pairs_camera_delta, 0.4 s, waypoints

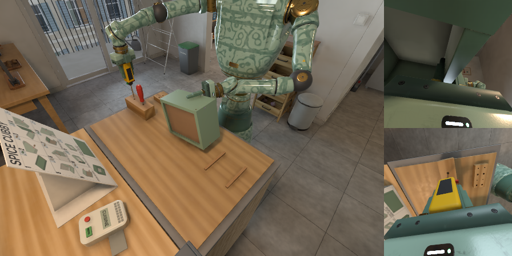R -342 -288 988, 1 72 69, 65 -53 54, 42. L -10 -131 837, -93 32 -17, -18 -81 -55, 16. Base. Camera 704, -1 -73 -68

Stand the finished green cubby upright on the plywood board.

R: position x=+1 y=-2 z=-1 rotation rx=+0.0 ry=-0.1 rz=+0.1 grip=-10 | L: position x=+32 y=+31 z=-6 rotation rx=+7.0 ry=-6.5 rz=+4.9 grip=-16 | base forward=+0 left=+0 turn_left=+0.0
